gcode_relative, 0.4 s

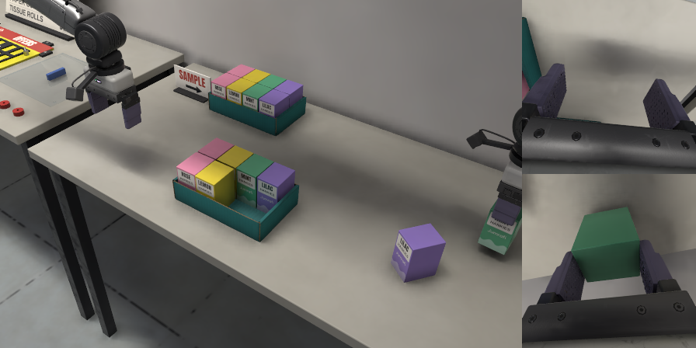R 214 -527 114, 0 0 -100, 100 -6 0, 65. L -53 239 162, 0 0 -100, -2 100 0, 94. Base. Camera -612 -553 715, 64 46 -62, 59 -81 1

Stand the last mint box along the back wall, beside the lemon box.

T1 G91 G1 X-8.1 Y17.5 Z82.5 A-0.1 B0.0 C0.2 S62.8
